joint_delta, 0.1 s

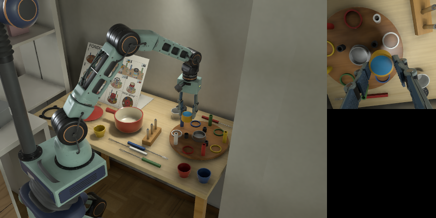R joints 16 34 6 86 -4 59 -28, 568 -108 140, 0 0 -100, -34 94 0, 50. Torso joints 276. Base. Camera -423 -888 997, 61 57 -56, 69 -72 1

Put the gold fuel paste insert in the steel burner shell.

R523547481453507494511492 B500500500
